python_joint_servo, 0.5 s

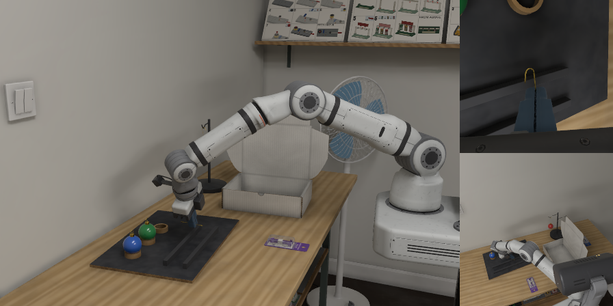R joints -30 60 62 -26 72 44, 677 244 61, 4 -45 -89, -6 -89 45, 0. Torso joints 490. Base. Camera 174 1505 612, 29 -93 -25, -96 -30 1
arm.servo_j([-0.516, 1.053, 1.082, -0.452, 1.250, 0.761])
arm.gripper.move(0.000)
torso.move(0.490)
base.move(0.000, 0.000, 0.000)

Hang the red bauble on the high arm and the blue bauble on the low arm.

arm.servo_j([-0.481, 0.984, 1.088, -0.189, 1.000, 0.559])
arm.gripper.move(0.003)
